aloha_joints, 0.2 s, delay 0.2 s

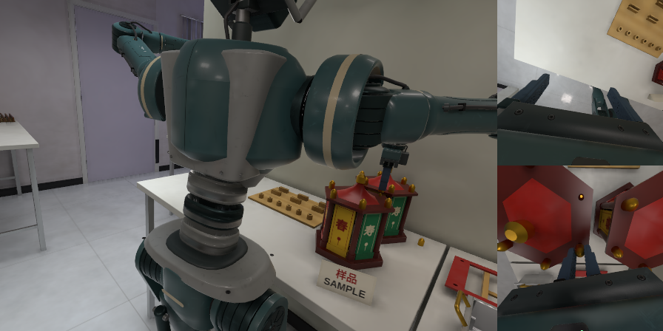R joints 97 50 -102 98 -86 83 131, 481 -248 222, 0 1 -100, 99 10 0, 17. L joints -11 117 21 108 -62 88 -155, 379 388 380, 1 -1 -100, 0 -100 1, 110. Torso joints 487. Base. Camera -395 -333 463, 80 54 -27, 58 -81 9
[-0.196, 2.046, 0.361, 1.880, -1.082, 1.540, -2.703, 1.00, 1.694, 0.872, -1.775, 1.705, -1.503, 1.445, 2.287, 0.15, 0.487, 0.000, 0.000, 0.000]

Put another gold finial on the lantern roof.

[-0.201, 2.050, 0.363, 1.878, -1.080, 1.538, -2.704, 1.00, 1.658, 0.869, -1.787, 1.698, -1.530, 1.407, 2.286, 0.00, 0.487, 0.000, 0.000, 0.000]
